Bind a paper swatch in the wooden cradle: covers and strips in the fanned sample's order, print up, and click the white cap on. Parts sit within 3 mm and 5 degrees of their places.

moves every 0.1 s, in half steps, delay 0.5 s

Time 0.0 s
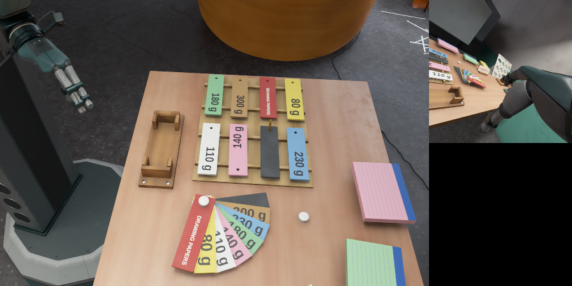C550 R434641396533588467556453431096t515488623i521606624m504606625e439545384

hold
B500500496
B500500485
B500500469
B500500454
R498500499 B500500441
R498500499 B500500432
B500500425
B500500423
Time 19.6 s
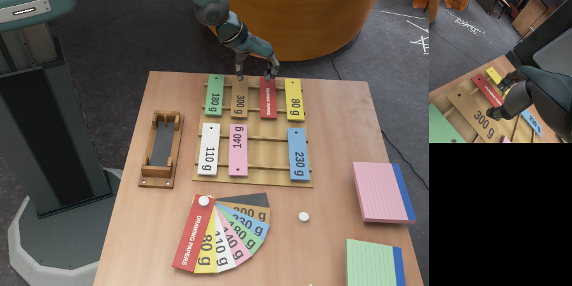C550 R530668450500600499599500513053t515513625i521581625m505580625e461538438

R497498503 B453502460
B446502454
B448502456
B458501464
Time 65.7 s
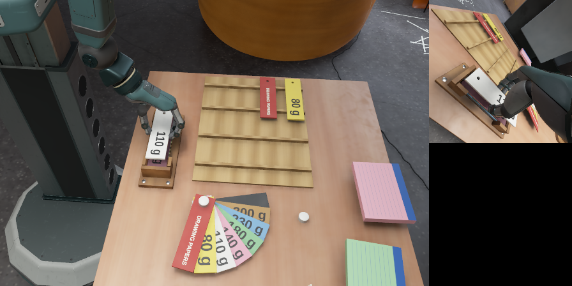C550 R472675406496599484600503495039t515520624i521573625m504574626e447533412

hold
R500512500
R500520500
R499518502
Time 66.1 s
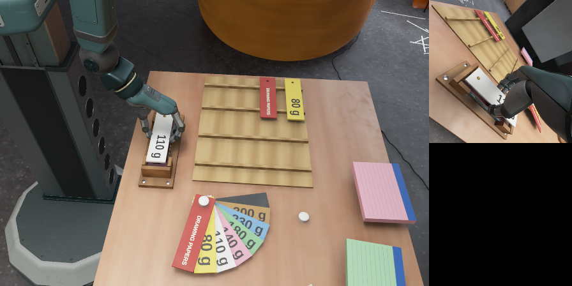C550 R472677406496599484600503495039t515520624i521573625m504574626e448536412

hold
hold
hold
R498500499t500509499i499494499m500497499
Rt499500500i500499500m500499500
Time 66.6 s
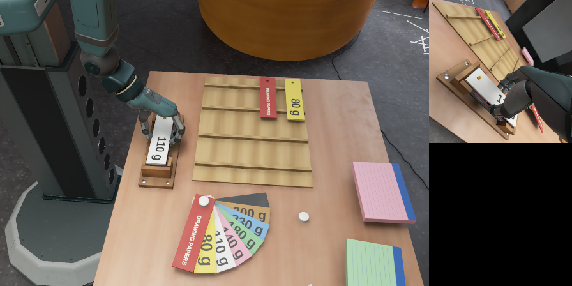C550 R472679406496599484600503495039t515520624i521573625m504574626e448538411

R500502500t500498500i500502500m500502500
Rt500496500i500504500m500504500
R500500500t500494500i500507500m500507500
R500492500
R500472500t500497500i500503500
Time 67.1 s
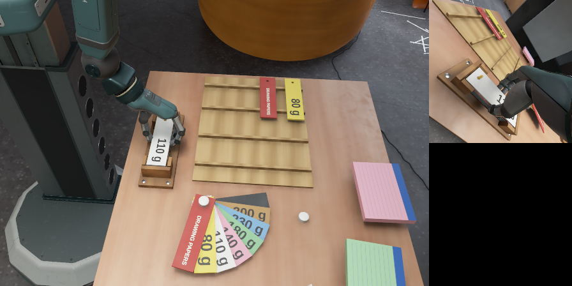C550 R472680406496599484600503495039t515519625i521574625m504574626e449539411

R506450502m500500499
R534446516504500498500
R565456532508500499500
R590474543510500498500
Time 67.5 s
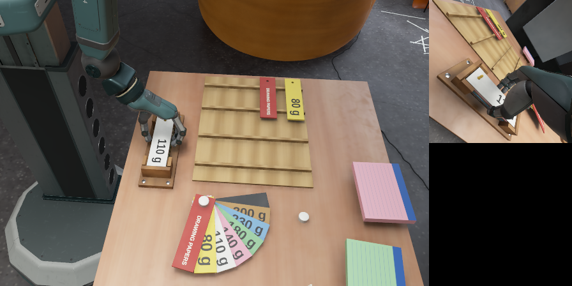C550 R472681406496599484600503495050t515514625i521579626m504579626e449539411

R597490547511500496500
R600498549511502496500
R600498549513502498500
R599498551510502498500
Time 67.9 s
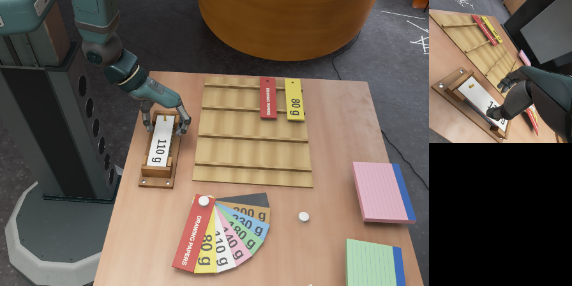C550 R477672408497599486600503496053t515513625i521581626m504580625e446531413

R599496551508500499500
R599496551507498498500
R600496549507498498500
R597500549507500498500
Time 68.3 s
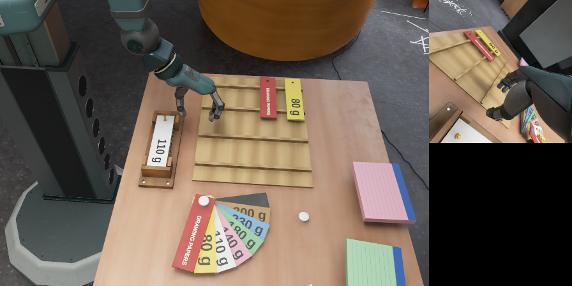C550 R497669418498600493600502495053t515513625i521581626m504580625e447530421

R599498548507500498500
R600498549507500498500
R600496549507502498500
R597498549507502498500
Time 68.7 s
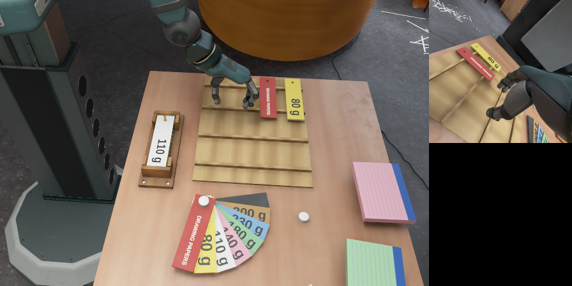C550 R517669428498600499600502496053t515513625i521581626m504580625e450535427

R593498546507502498500
R578498538
R560498528504502498500
R534498516
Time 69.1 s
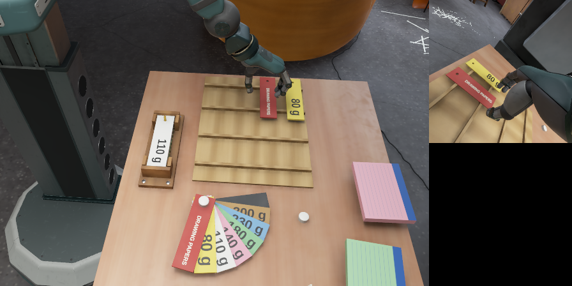C550 R538669438498600504600502495053t515513625i521581626m504580625e454545433

hold
hold
hold
R498532499
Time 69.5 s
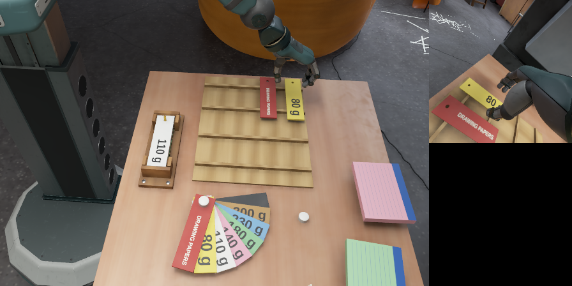C550 R555668447498600508600502494053t515513625i521581626m504580625e456561437

R498562499
R498576499
R501562498
R500548500
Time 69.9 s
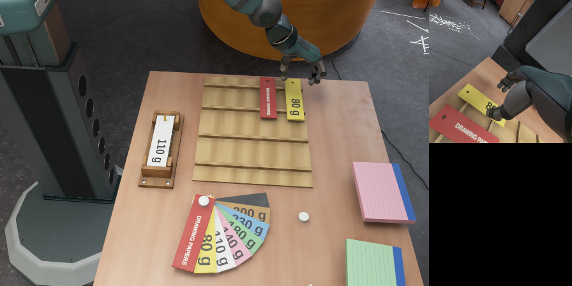C550 R558668448499600509600502494053t515513625i521581626m504580625e456567438

R500534500500500497500
R500518500
R500506500
hold
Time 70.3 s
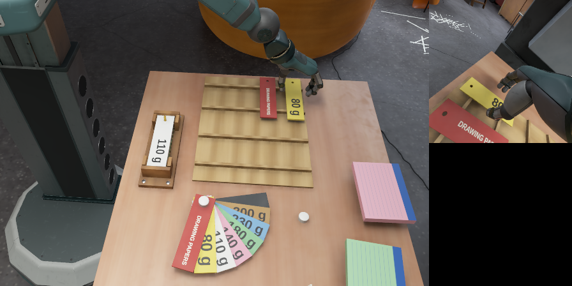C550 R558680448499600509600502494053t515513625i521581626m504580625e455577437

hold
Rt500506500i500494500m500494500
Rt500512500i500488500m500488500
Rt500512500i500488500
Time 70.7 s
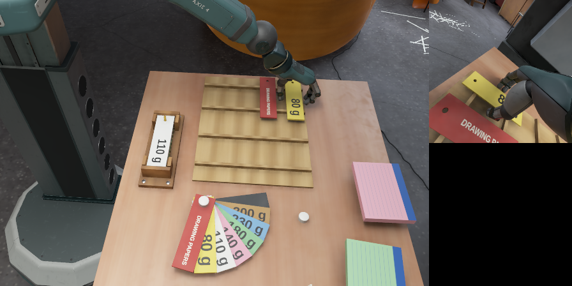C550 R558686448500600509600501494053t515513625i521581626m504580625e453588437

Rt500502500i500499500m501500500
Rt501508498i500498499m501501499
Rt501515497i499494498m500499499
R500496500t501517496i499490497m500495498
R500474500t501517496i499487497m500492498
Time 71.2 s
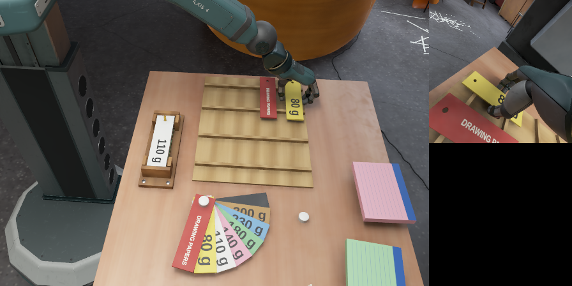C550 R558686448500600509600501494041t515518625i521574626m504574625e453588437

R496448499t501516497
R474430496i500488498
R444432491
R415454488499500502500
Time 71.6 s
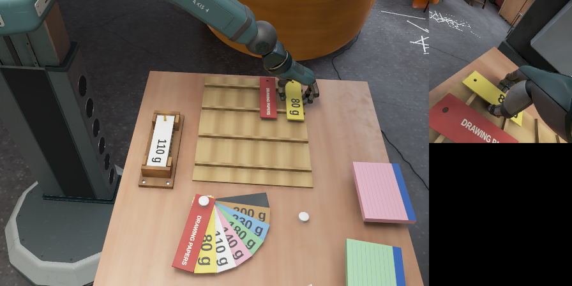C550 R558686448500600509600501494040t515520624i521575625m504575625e453588437

R397478485
R388494483
R388498483499502502500
R388500483
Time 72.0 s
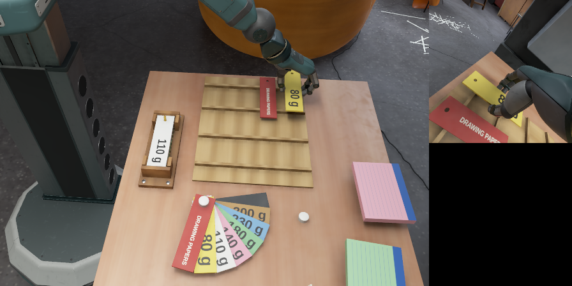C550 R555676448500600509600500494039t515520624i521573625m504574625e456573437

R388498483
R388498483499502502500
R388498483
R391498483500504503500
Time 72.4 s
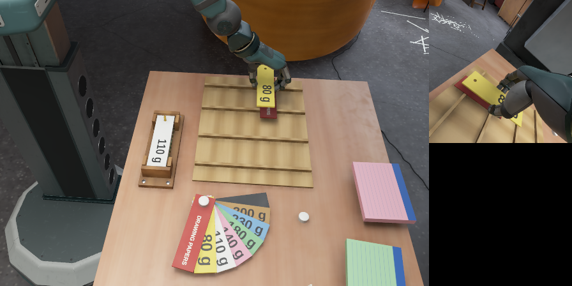C550 R534671444500600508600500494039t515519624i521573625m504573625e454549436

R391498483
R392498484500504500500
R395500484
R412498485500504500500
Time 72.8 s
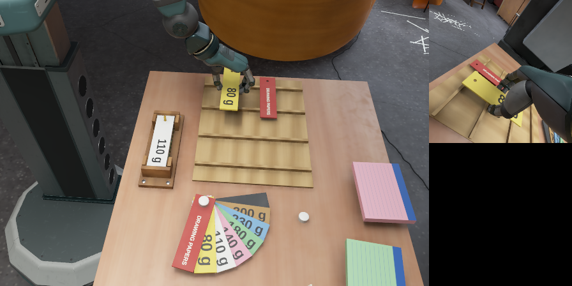C550 R511671441501600508600500492039t515519624i521573625m504573625e451537435

R434500491
R464500496
hold
hold
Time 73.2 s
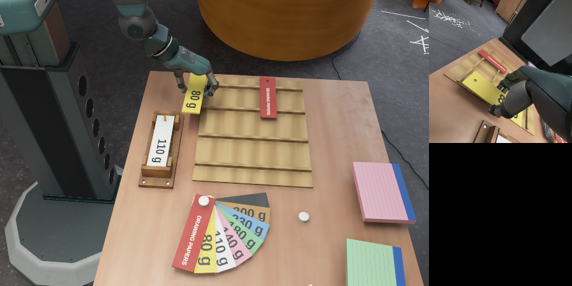C550 R489670437501600508599500490039t515519624i521573625m504573625e448531433

hold
B504500501
B515500504
B531500508
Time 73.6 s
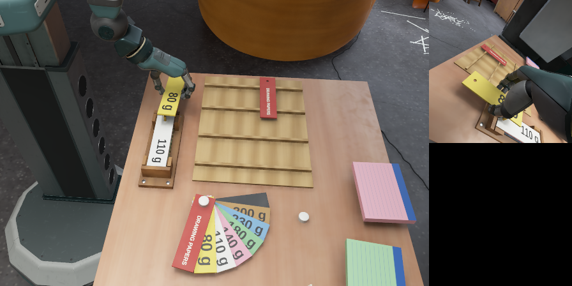C550 R478670436501600507599500488039t515519624i521573625m504573625e448530431

B546501513
B556501516
B558501515
B554501513
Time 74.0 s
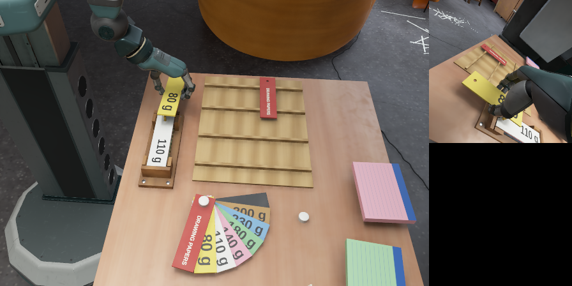C550 R478670435501600507599500488039t515519624i521573625m504573625e448529431

B544501511
B531500507
hold
hold
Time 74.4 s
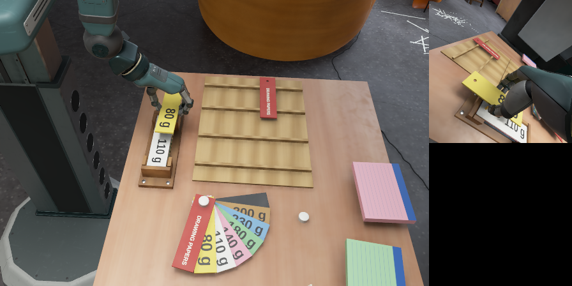C550 R477670419500600507600500491039t515519624i521573625m504573625e447529416

hold
hold
hold
hold
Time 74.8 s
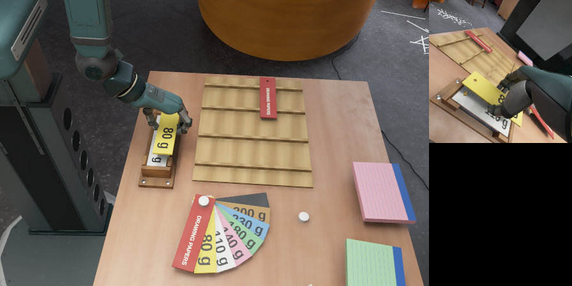C550 R477670405500600508600500494039t515519624i521573625m504573625e447529400

hold
hold
hold
hold
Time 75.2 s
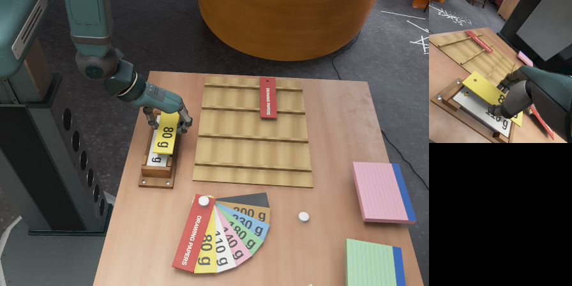C550 R477670406500600507600500494039t515519624i521573625m504573625e447529400

hold
R483508501
R469518500499498502500t502518496m500494499
R472522499
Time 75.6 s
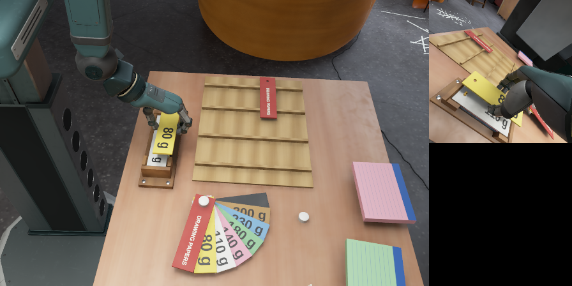C550 R477670406500600507600500494039t515519624i521573625m504573625e447529400

R486520498
R496518499
R500518500
R500516500
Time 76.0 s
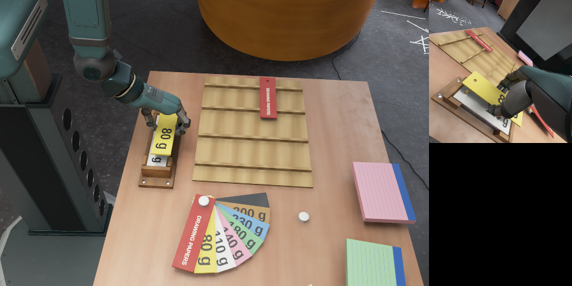C550 R475671406500600507600500494039t515519624i521573625m504573625e447530400

R499514502
R500508500
hold
hold
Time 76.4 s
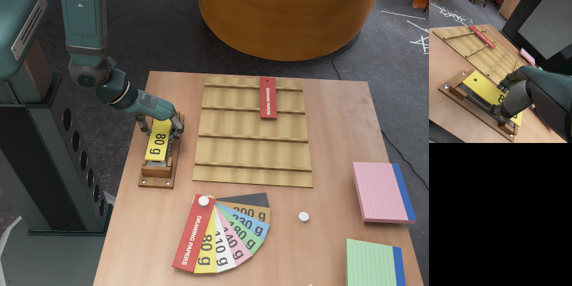C550 R472675406500600507600501495039t515520624i521573625m504574625e449534400

hold
R497506500
R497512500
hold
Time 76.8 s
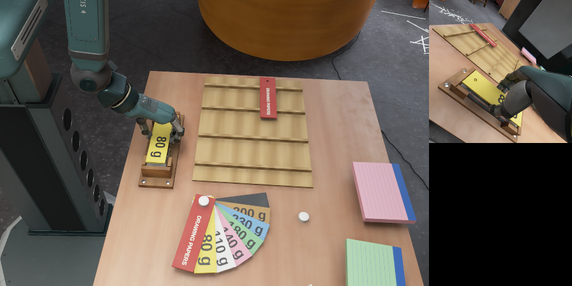C550 R472678406500600507600501495039t515520624i521573625m504574625e450537400

hold
R500500500
hold
Rt501513498i500492499m500495499
R500502500t500504500i500497500m500498500
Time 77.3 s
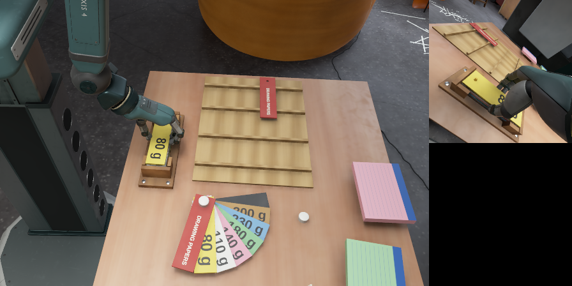C550 R472679406500600507600501495039t515520624i521573625m504574625e451538400

Rt500499500i500501500m500501500
Rt500497500i500503500m500503500
Rt500495500i500505500m500505500
Rt500494500i500507500m500507500
R500494500t500496500i500504500m500504500
R504470501
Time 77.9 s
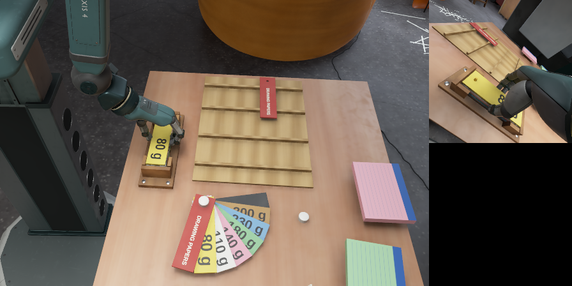C550 R472679406500600507600501495040t515519624i521574625m504574625e451539400

R513448503500498500500
R546450514500496500500
R584466525500494500500
R610482531500494500500
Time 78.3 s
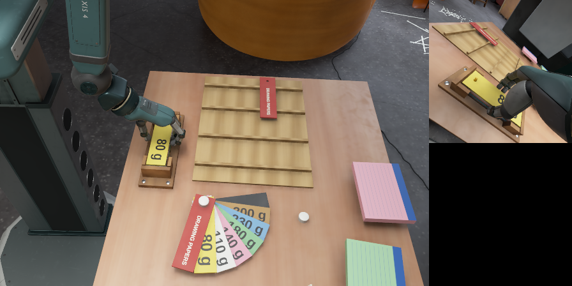C550 R472679406500600507600501495049t515515625i521579626m504579625e451539400

R616492531500494500500
R614496533500496500500
R613496531500496500500
R614496533501496498500
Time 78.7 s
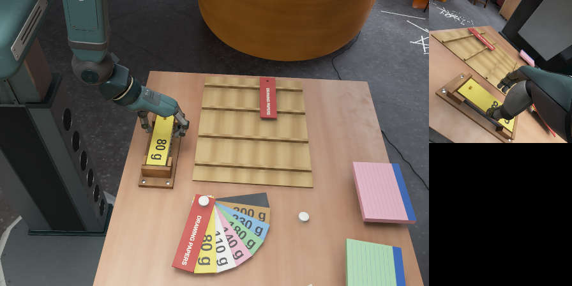C550 R476672407500600507600501496053t515513625i521581626m504581625e448531401

R614498533501496498500
R613496531
R609496530501496498500
R591496526
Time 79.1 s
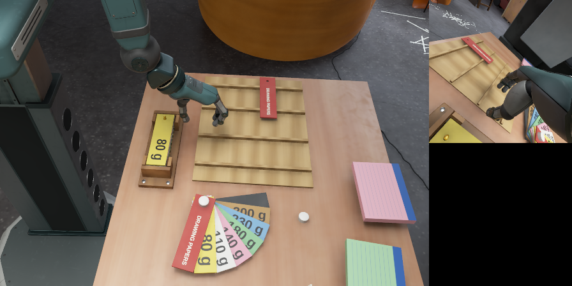C550 R499669413499600507600501500053t515513625i521581626m504581625e448532404

R568498519
R539498510
hold
hold
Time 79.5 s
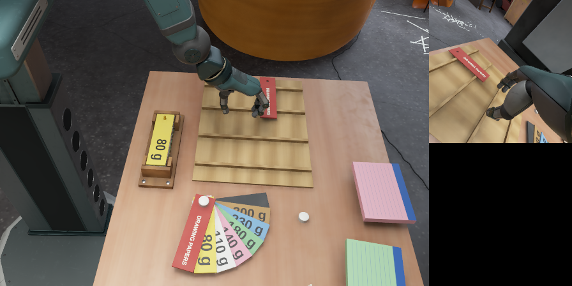C550 R522669420498600507600502503053t515513625i521581626m504581625e451540406

hold
hold
B499500500
B492500497
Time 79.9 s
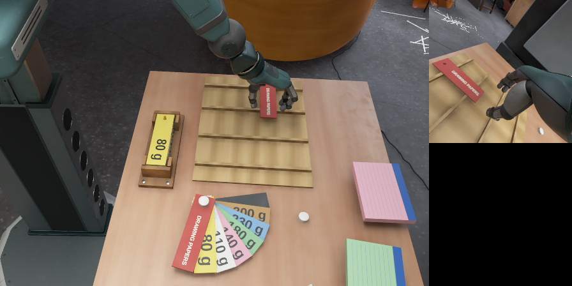C550 R537668424498600507600501504053t515513625i521581626m504581625e453548408

B478500492
B462501486
B449501479
B442501477
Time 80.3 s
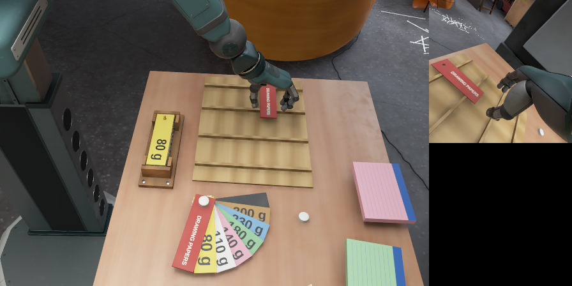C550 R537668424499600507600501504053t515513625i521581626m504581625e453548408

R500500497 B439502478
B442502478
B450501482
R500500500 B462501488
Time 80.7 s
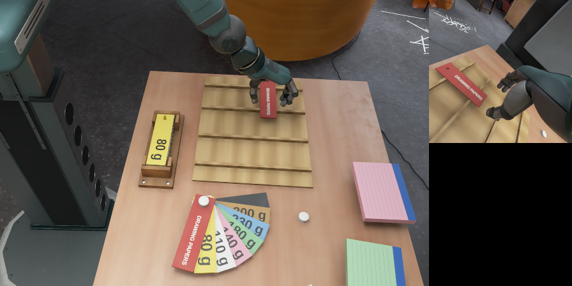C550 R538668429499600507600501502053t515513625i521581626m504581625e453548415

B477501493
hold
hold
hold
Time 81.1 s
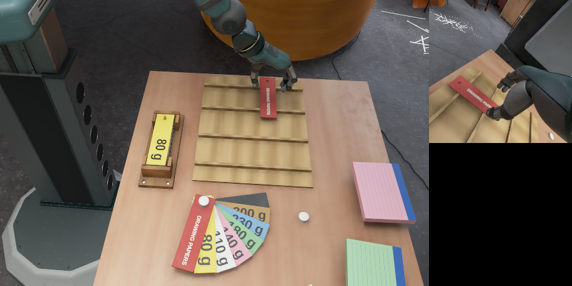C550 R539668443499600507600501496053t515513625i521581626m504581625e454548433

R499498502
hold
hold
hold
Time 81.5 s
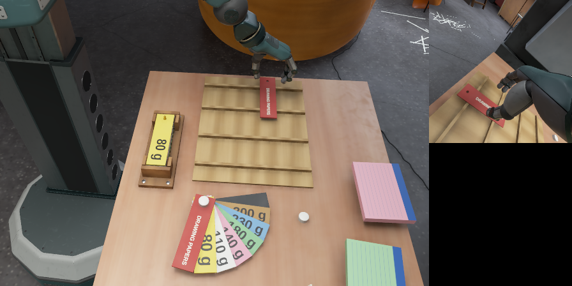C550 R540668450500600507600501493053t515513625i521581626m504581625e455549442

R501532498 B500500500
R501562498
R500574497
R503562497
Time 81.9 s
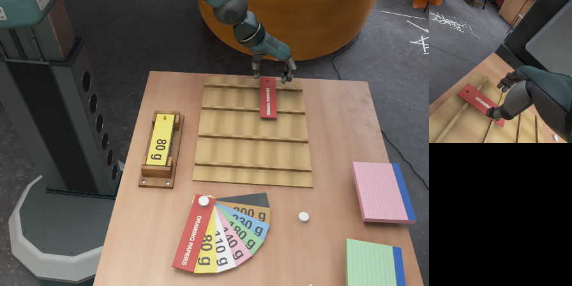C550 R540668450500600507600501494053t515513625i521581626m504581625e455548442

R498548499
R498534499
R498518499
R500506500
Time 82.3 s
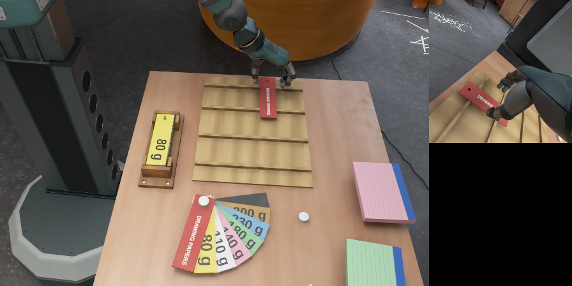C550 R540674450499600507600501494053t515513625i521581626m504581625e456554442

hold
hold
Rt500513500i500488500m500488500
hold
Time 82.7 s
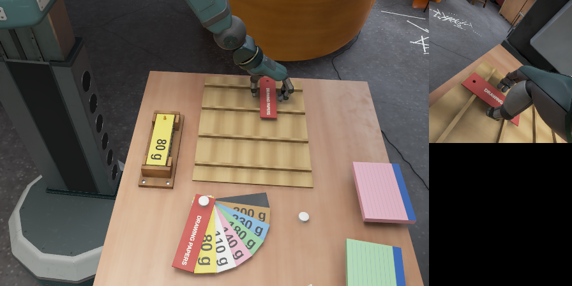C550 R540685450499600507600501494053t515513625i521581626m504581625e456564442

Rt500508500i500492500m500492500
Rt500505499i500499499m500501499
Rt501512497i499496498m500500498
Rt501518496i499491498m500497498
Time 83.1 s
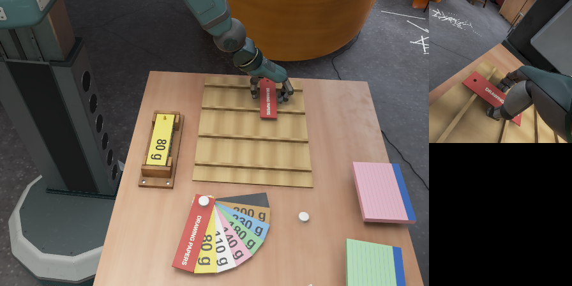C550 R540686450500600507600501494053t515513625i521581626m504581625e457564442

R500486500m500495498
R500462500498498499500t501516497i500488498m500492499
R487440497
R462430489500502500500
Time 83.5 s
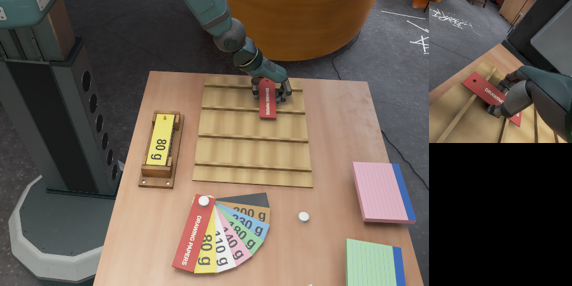C550 R540686450500600507600501494041t515518625i521574626m504575626e457564442

R436442479
R413466472502504501500
R399488471500506503500
R396496471500506503500
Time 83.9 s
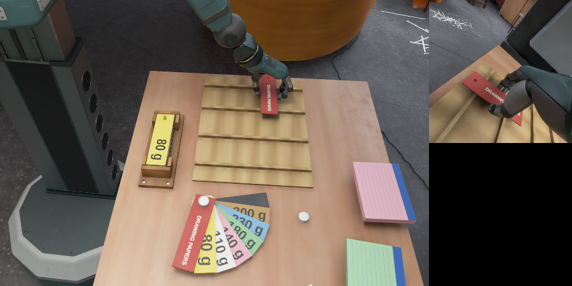C550 R540681449500600507600500495039t515521624i521574625m504575625e456561442

R394498470500506500500
R396498468500506500500
R396498468499508502500
R396498468500508503500
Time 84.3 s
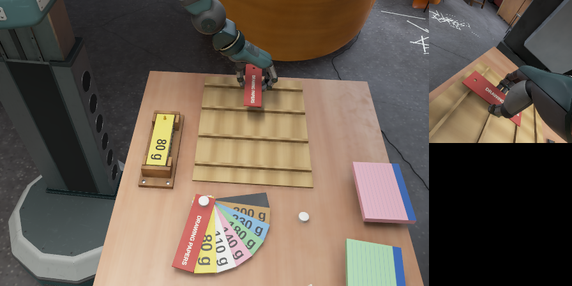C550 R526671445500600507600500492039t515520624i521574625m504574626e454544440

R396498468500508503500
R397498469500508500500
R410496473500508500500
R426498479502508501500
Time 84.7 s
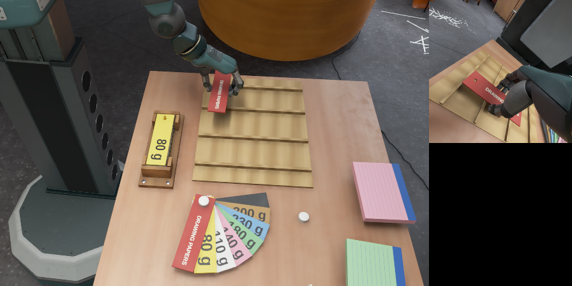C550 R505671439501600507599500487039t515520624i521574625m504574626e450535437

R452500485500506503500
R478500492
hold
hold
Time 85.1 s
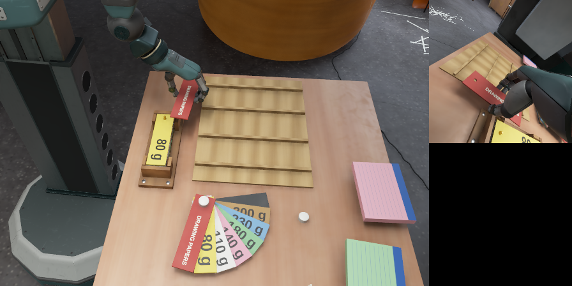C550 R484670433501600507598500481039t515520624i521574625m504574626e448530432

R500500500
B504500502
B515500508
B530500517
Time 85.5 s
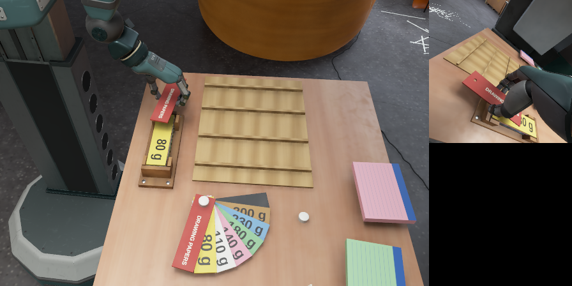C550 R476670430501600507598501478039t515520624i521574625m504574626e447529429

B545501525
B555502531
R500500500 B560502534
B559502532
B553501528
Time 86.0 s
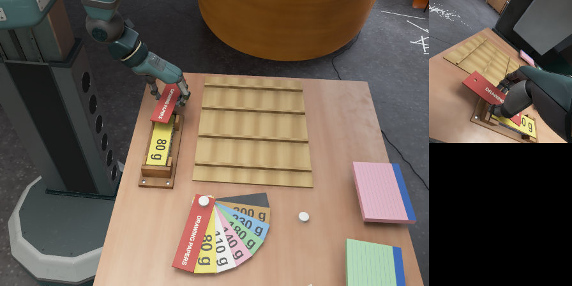C550 R476670430500600506598501479039t515520624i521574625m504574626e447529428

B541501522
B526500514
hold
R500498503
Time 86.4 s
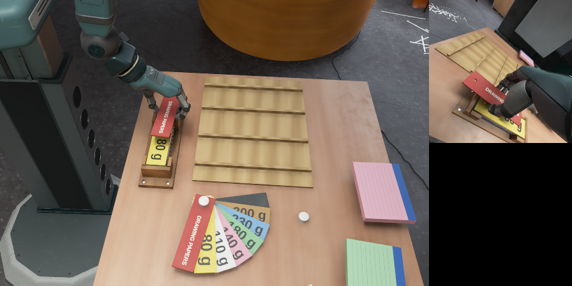C550 R476670417500600507599501487039t515520624i521574625m504574626e448529413

hold
hold
hold
hold
